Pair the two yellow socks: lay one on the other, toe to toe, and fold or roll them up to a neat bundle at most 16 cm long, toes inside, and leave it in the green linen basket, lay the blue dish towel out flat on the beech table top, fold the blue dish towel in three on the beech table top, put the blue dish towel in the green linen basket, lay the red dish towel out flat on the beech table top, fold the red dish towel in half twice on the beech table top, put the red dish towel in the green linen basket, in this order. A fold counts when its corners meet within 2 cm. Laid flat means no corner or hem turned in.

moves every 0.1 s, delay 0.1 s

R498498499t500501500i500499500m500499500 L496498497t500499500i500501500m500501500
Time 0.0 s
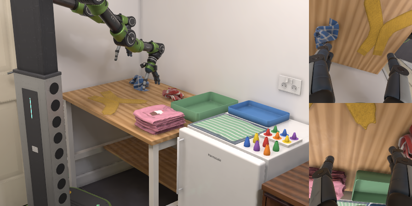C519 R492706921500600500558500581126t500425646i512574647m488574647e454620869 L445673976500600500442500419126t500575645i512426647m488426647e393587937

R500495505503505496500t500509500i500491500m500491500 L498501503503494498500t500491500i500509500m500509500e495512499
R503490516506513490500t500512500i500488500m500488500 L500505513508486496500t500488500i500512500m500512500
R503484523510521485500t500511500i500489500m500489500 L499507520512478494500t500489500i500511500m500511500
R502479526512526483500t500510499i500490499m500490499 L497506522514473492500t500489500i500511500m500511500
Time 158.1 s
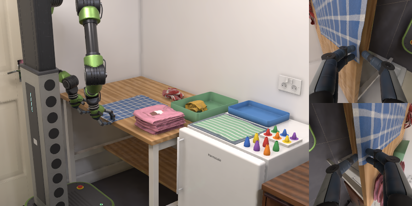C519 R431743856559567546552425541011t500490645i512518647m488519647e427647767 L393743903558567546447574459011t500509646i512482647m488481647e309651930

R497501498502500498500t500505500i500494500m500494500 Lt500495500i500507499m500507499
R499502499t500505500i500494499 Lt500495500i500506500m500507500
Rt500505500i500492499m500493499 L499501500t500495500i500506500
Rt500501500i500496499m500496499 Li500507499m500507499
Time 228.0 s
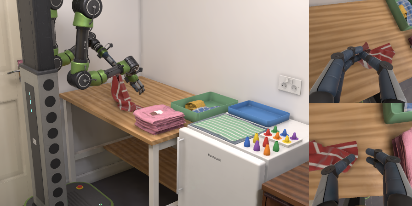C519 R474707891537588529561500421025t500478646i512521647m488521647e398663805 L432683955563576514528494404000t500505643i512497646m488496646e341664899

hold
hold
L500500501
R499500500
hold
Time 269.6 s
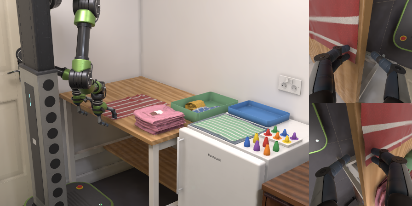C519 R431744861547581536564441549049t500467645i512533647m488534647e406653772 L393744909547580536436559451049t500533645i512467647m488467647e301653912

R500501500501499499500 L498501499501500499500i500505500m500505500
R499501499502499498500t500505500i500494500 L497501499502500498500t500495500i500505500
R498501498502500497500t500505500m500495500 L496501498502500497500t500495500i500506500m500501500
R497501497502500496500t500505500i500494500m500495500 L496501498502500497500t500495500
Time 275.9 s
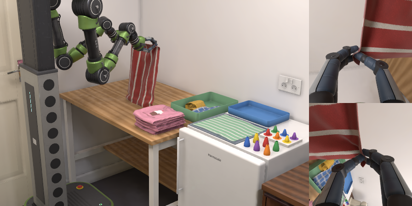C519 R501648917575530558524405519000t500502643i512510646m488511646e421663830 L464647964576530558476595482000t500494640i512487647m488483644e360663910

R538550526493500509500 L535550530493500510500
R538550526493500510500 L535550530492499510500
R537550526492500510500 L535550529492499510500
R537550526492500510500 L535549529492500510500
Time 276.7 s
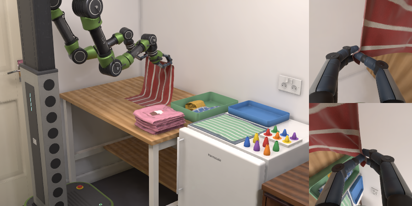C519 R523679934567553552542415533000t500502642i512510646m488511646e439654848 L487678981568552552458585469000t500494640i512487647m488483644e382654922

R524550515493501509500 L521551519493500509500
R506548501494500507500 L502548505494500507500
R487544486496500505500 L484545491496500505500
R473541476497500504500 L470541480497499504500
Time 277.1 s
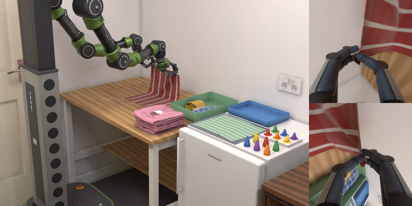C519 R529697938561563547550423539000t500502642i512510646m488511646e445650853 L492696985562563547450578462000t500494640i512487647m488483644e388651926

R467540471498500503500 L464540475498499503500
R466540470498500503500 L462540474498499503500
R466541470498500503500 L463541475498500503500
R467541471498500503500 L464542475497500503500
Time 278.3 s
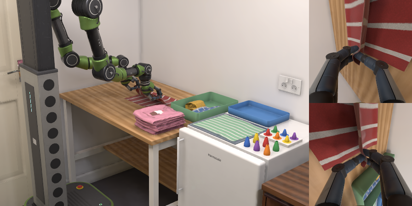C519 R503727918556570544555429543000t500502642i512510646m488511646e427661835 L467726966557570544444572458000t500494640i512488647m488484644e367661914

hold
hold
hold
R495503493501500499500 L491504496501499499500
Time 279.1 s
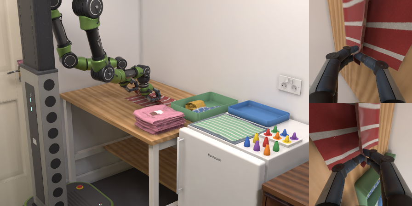C519 R499730915557568545553427543000t500502642i512510646m488511646e423662831 L462730962557568546447573458000t500494640i512488647m488483644e361663911

R483511484503498497500 L476513485502497497500
R483512485503498497500 L476513485502497497500
R484511485502499497500 L477513485502497498500
R489507489502499498500 L483509489
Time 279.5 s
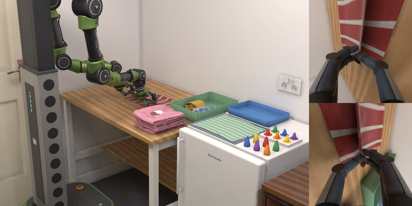C519 R494734911558566548550424542000t500502642i512510646m488511646e418664825 L456733957558565549450576458000t500494640i512488647m488483644e353664907

R494504493 L489505495501499499500
hold
hold
hold
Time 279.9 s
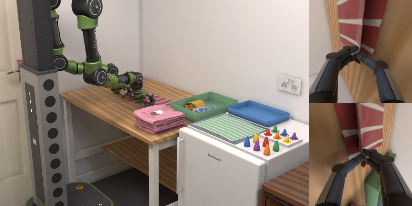C519 R492735910558564550549423541000t500502642i512510646m488511646e417664823 L453735955558564550451577458000t500494640i512488647m488483644e350664906

hold
R501498497t500522484i500478488m500478489 L497498500t500483488i500526487m500513495
R500497497t500507494i500489494m500487495 Lt500497497i500515493m500509499
R500496496t500489502i500501499m500499500 L497496499t500515504i500502498m500504502
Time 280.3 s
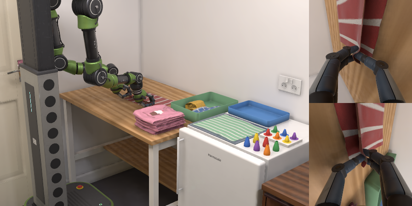C519 R492735910558564550549423541000t500502642i512510646m488511646e417664823 L453735955558564550451577458000t500494640i512487647m488483644e350664906

R498495496t500482503i500505500m500504501 L495496498t500522506i500497500m500501503
R495495493t500481504i500506501m500505501 L492495495t500523505i500496500
R490494490i500505501 L488494491m500499501
R481490484t500496500i500502500m500502500 L481489484t500505500
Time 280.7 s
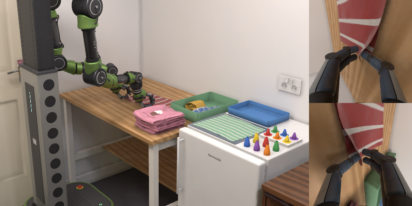C519 R491734908558564550549423541012t500485645i512514646m488514647e415664821 L451734955558564550451577458013t500515646i512486647m488485647e348664905

R477482480499500500500 L477483481499500501500t500499500
R482472486495501505500t500502500 L485473488496501505500
R492464495491503510500 L497464498492503510500
R501458503488504514500 L508459508488504514500t500499500
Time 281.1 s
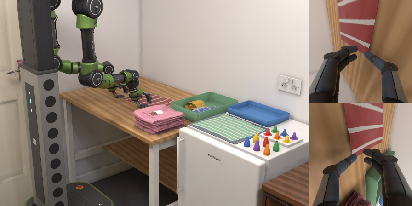C519 R485728903557567548551426543014t500483645i512515646m488515647e412664816 L445728950556567548449574457015t500517646i512485647m488485647e343664903

R506458507488504515500 L513459512487504516500
R505468506491503512500 L511469510490503512500
hold
R500491500497501503500
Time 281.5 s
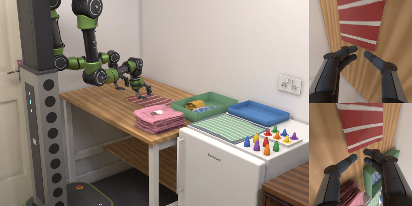C519 R486717905548580537563439549014t500484646i512515646m488515647e418664824 L449717953547580537437560451015t500516646i512485647m488485647e354664908

hold
hold
hold
R497500504504510502500t500491500i500508500m500508500 L511501502497490497500t500508500i500492500m500492500
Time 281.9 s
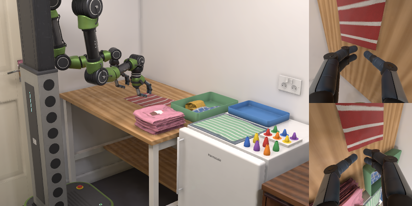C519 R486716904547581535564441549014t500484646i512515646m488515647e418664825 L448716953546581536436559450015t500516646i512485647m488485647e354664908

R493500508508520505500t500485500i500515500m500515500 L523502504493480494500t500515500i500485500m500485500
R489500510511528507500 L532503505490472492500
R487499510512531508500 L534503504489469491500i500491500m500491500
R485499510512531508500 L533503502488468492500
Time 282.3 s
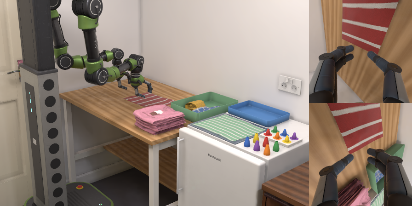C519 R484716907550581531575442530039t500471646i512528646m488528647e418664825 L456717954543581540452558434040t500529646i512472647m488472647e361663911

R483499509511531509500 L531502501487469492500
R482500508510529511500 L529502499486470494500
R481501507508528513500 L527501498486471495500
R479501506508527514500 L526501496485472496500
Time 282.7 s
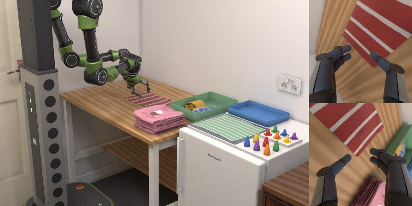C519 R479716910551583523586448495044t500469646i512530646m488530647e417664824 L466718955535584542483550415044t500531646i512470647m488470647e370660914

R478501506507527514500 L525500495485472496500
R476501506507527514500 L524499493484472497500
R474500506506526515500 L523498491484472497500
R472500506505525517500 L522498489483473498500
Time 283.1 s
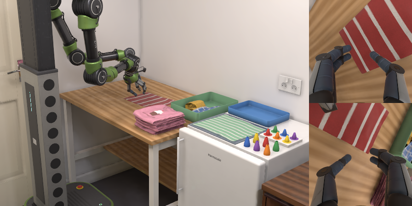C519 R472716912544589515586463465044t500469646i512530646m488530647e416664824 L474718953525589537513535407044t500531646i512470647m488470647e378657917

R471499507505524518500 L521497488482473499500
R470499507504524519500 L522496487481474500500
R469499507504524519500 L521495487480474501500
R468499507503524520500 L521495486480474501500
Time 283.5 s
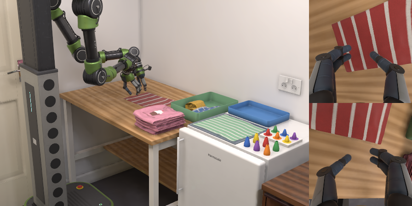C519 R462717914529595510579482441044t500469646i512530646m488530647e416664823 L481718949516595525541516410044t500531646i512470647m488470647e385654920

R470499507503522519500 L520494486481475501500
R478499505503516514500 L514495489487482500500
R487499502
hold
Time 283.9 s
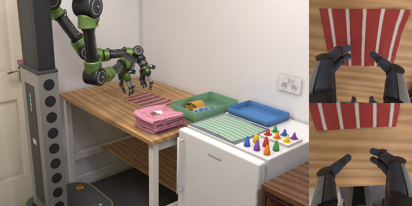C519 R454717916512599508565498424044t500469646i512530646m488530647e415664822 L487716945511599510562501422044t500531646i512470647m488470647e390651922

L500499499499499500500
hold
hold
hold
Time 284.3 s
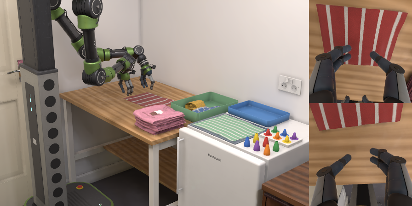C519 R453716916511599509564500423044t500469646i512530646m488530647e415664822 L487716945510599509564500423044t500531646i512470647m488470647e390650922

hold
hold
R498499499 L498499499
hold
L498499499
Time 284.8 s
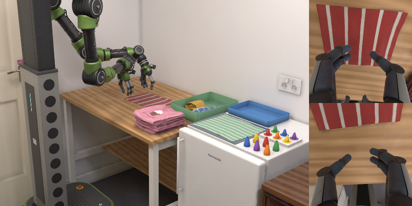C519 R453716916511599509564500423044t500469646i512530646m488530647e415664822 L487716945511599509564500423044t500531646i512470647m488470647e390651922

hold
hold
B501500500
B508500500
B520500500
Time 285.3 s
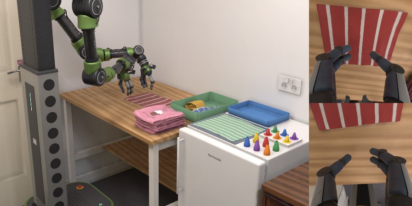C519 R453716916511599509564500423044t500469646i512530646m488530647e416664823 L488716945511599509564500423044t500531646i512470647m488470647e391651922

B532500500
B539500500
B540500500
B536500500
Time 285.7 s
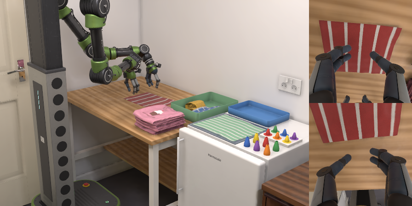C519 R466717926511599509564500423044t500469646i512530646m488530647e428664832 L501717955510599509564500423044t500531646i512470647m488470647e403650932

B525500500
B511500500
hold
hold
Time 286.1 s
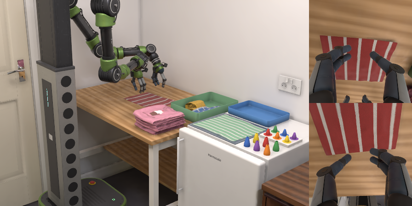C519 R471717930511599509564500423044t500469646i512530646m488530647e433664835 L506717959510599509564500423044t500531646i512470647m488470647e408651935

hold
hold
hold
hold
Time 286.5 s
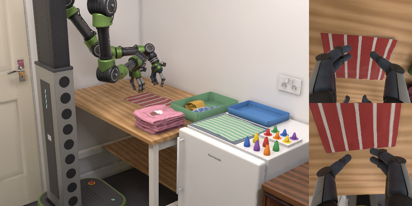C519 R471717930511599509564500423044t500469646i512530646m488530647e433664836 L505717959510599509564500423044t500531646i512470647m488470647e408650936

hold
hold
hold
hold
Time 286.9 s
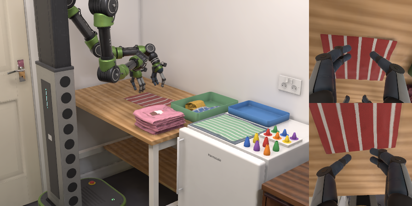C519 R471716930511599509564500423044t500469646i512530646m488530647e433664836 L505716958511599509564500423044t500531646i512470647m488470647e408651936

hold
hold
R499502500 L499501500
R499508499e500508501 L499507499e501508500
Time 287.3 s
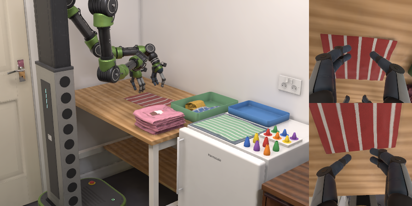C519 R471717930511599509564500423044t500469646i512530646m488530647e433664836 L506717959510599509564500423044t500531646i512470647m488470647e408651936

R498516499e500517501 L498516499e501517500
R499523499e501525501 L499524499e501524501
R499525499e501527501 L499526499e501527501
R500521500e501523501 L500521500e501522501
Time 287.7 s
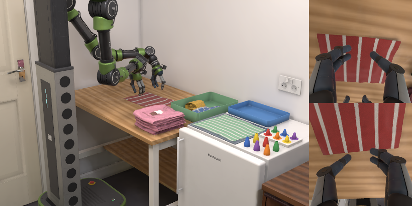C519 R471723930511599509564500423044t500469646i512530646m488530647e433670836 L505723958510599509564500423044t500531646i512470647m488470647e408657936

R500513500
hold
hold
hold
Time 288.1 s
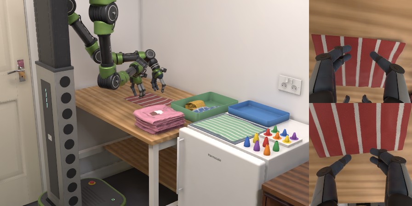C519 R471726930511599509564500423044t500469646i512530646m488530647e433674836 L506726959511599509564500423044t500531646i512470647m488470647e408661936

hold
hold
R500501500499500501500 L500502500499500501500
R504510503496500505500 L504511503496500505500
R509519507493499509500 L507520507493499508500
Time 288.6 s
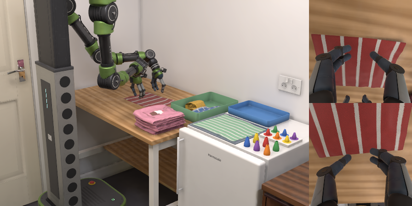C519 R471727930510599508564500423044t500469646i512530646m488530647e434674837 L505727959510599508564500423044t500531646i512470647m488470647e410660937

R510524508493499509500 L508524507493499509500
R508524506494499508500 L506524506494499507500
R504522502 L502521503
R501518500 L499517501
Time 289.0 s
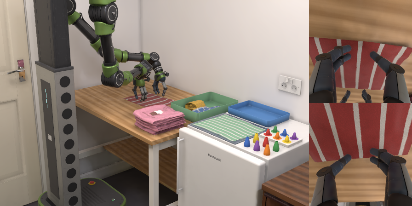C519 R474734932501600501565500424044t500469646i512530646m488530647e439673845 L508735961501600501564500424044t500531646i512470647m488470647e421650942

R499512499 L497511499
L498505499
hold
hold
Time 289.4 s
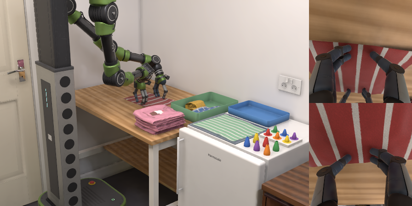C519 R474738932500600500565500424044t500469646i512530646m488530646e440672846 L508738961500600500565500424044t500531646i512470647m488470647e423648943

hold
hold
R499502499t500505500i500496500m500495500 L499502499t500495500i500505500m500505500
R499503499 L499503499
Rt500505500i500496500 Lt500495500
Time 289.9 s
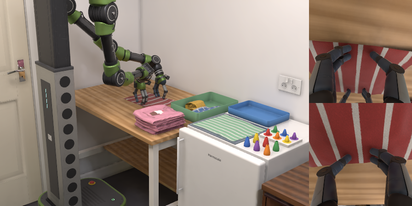C519 R474738932500600500565500424041t500471646i512529646m488529646e440672846 L508738961500600500565500424041t500529646i512471647m488471646e424647944

Rt500505500i500496500m500496500 Lt500495500i500505500m500505500
Rt500505500i500496500m500496500 Lt500495500i500505500m500505500
R500503499t500505500i500496500m500496500 Lt500495500i500505500
Rt500505500i500496500m500496500 Lt500495500i500505500m500504500
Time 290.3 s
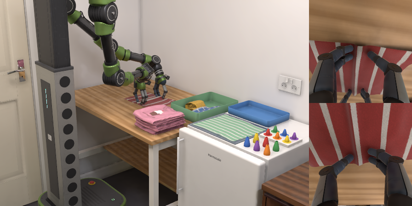C519 R474738932500600500565500424032t500476646i512524646m488525646e440672846 L508738961500600500565500424031t500524646i512476646m488476646e424647944

Rt500505500i500496500m500496500 Lt500495500i500505500m500504500
Rt500505500i500496500m500496500 Lt500495500m500504500
Rt500505500i500496500 Lt500495500i500504500m500504500
Rt500505500i500496500m500496500 Lt500495500i500504500m500504500
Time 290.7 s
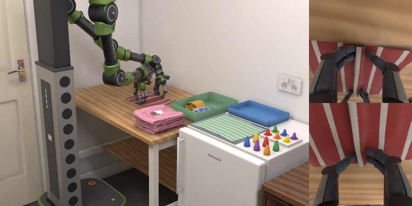C519 R474738932500600501565501424023t500481645i512520646m488521646e440672846 L508738961500600500565500424021t500519645i512481646m488480646e424647944

Rt500505500i500496500m500497501 Lt500495500i500504500
Rt500505500i500496500m500497501 Lt500495500i500504501m500504501
Rt500505500i500496500m500496500 Lt500495500i500504501
Rt500505500i500496500m500496500 Lt500495500i500504500m500504500
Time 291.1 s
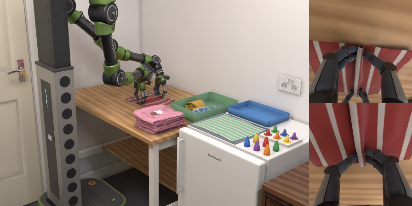C519 R474738932500600501565500424013t500487645i512516646m488518646e440672846 L508738961500600500565500424012t500513646i512485647m488484646e424647944

Rt500505500i500496500m500496500 Lt500495500i500505500m500505500
Rt500505500i500495500m500496500 Lt500496500i500506500m500505500
Rt500499500i500495500m500496500 Lt500499499i500501500
R499504498t500499500i500495500m500495500 Lm500506500
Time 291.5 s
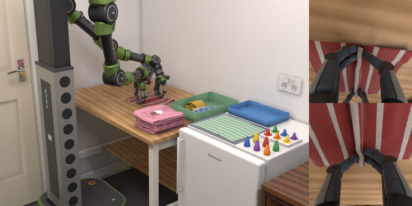C519 R474738932500600501565501424008t500489646i512514647m488516647e440672846 L508738961501600500565500424009t500512647i512486647m488487647e424647944

Ri500494500m500495500 Lt500499499
Ri500493500m500495500 Lt500497499i500502499m500501499
Ri500493499m500499500 Lt500485494i500511496m500509496
Rt500513494i500489495m500490496 Lt500474486i500520491m500518491
Rt500526486i500480490m500481491 Lt500468479i500526487m500525487
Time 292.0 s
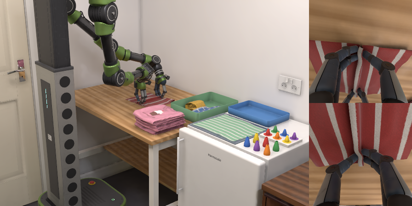C519 R474738932500600500565500424007t500487646i512510648m488513647e440672846 L508738961500600500565500424004t500510645i512487646m488490646e424647944

Rt500534479i500474485m500474487 Lt500470480m500523488
Lt500473482i500521490
Rt500530481 Lm500520490
hold
hold
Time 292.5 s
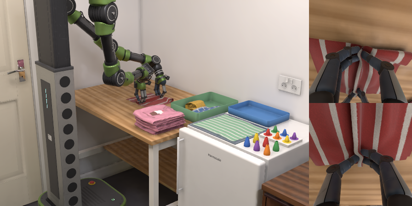C519 R474738933500600501565500424001t500491644i512508646m488510645e440672846 L508739961500600500565500424000t500507643i512491644m488492644e424647944

hold
R497485491 L498484493
R497468484499500500500 L498466487
R496453479499501500500 L497451481
R495448475t500526484 L497444478
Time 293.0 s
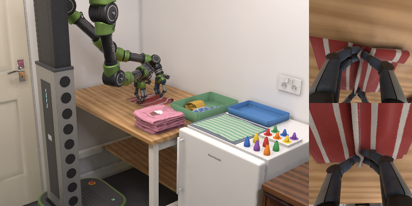C519 R474733930500600500565500424000t500494642i512509646m488509645e438673843 L508733959500600500565500424000t500507643i512492644m488492645e418653940

R494450472 L496447474500501500500
R494453470 L496451472
R495456469 L497455471
R494459470 L496458471
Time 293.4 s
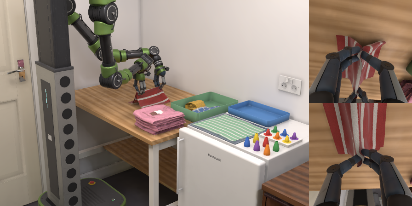C519 R473717922500600500564500423000t500494642i512509646m488509645e435674837 L507717950500600500564500423000t500507643i512492644m488492645e413658935

R490468477 L492467478m500521489
R484480486 L486478488
R479499502 L480496504
R475515516 L477513517
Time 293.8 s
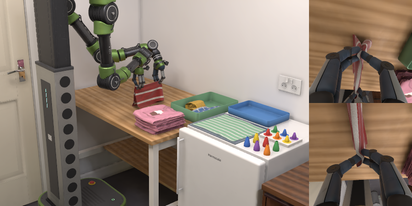C519 R470708915500600500564500423000t500494642i512509646m488509645e432674834 L504708944500600500564500423000t500507643i512492644m488492645e409661932

R473528525 L475527527
R472535529 L474534531
R471539530 L473538532
R471540529 L474538531
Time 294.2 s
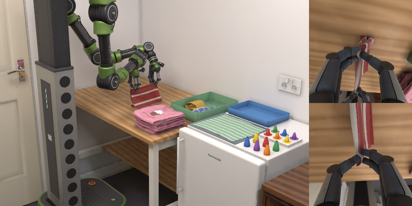C519 R462716923500600499564499423000t500494642i512509646m488509645e433674835 L496716952500600500564500423000t500507643i512492644m488492645e403663934

R472537529 L475535530
R473533527 L475532529
R475529526 L477528528
R476526525 L478525527
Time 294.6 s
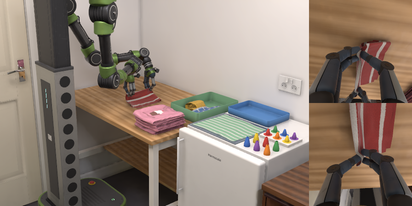C519 R453729934500600499564499423000t500494642i512510646m488509645e434674840 L487729962500600499564500423000t500506643i512492644m488492645e399665937

R476524524 L479523526
R478522523 L480520525
R483516516 L486514518
L492507510
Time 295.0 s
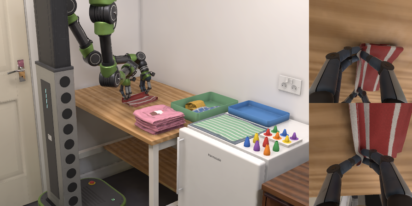C519 R448735941500600499564499423000t500494642i512509646m488509645e434673845 L481735969500600499564500423000t500506643i512492644m488492645e397665939

hold
hold
hold
hold
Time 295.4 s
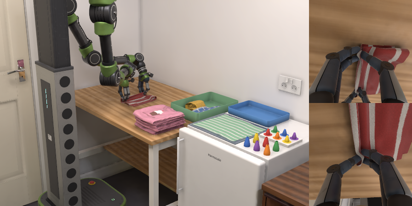C519 R446736942500600500564499423000t500494642i512510646m488509645e434673846 L480737971500600500564500423000t500506643i512491644m488492645e396665939

hold
hold
R499499499 L499499499
hold
hold
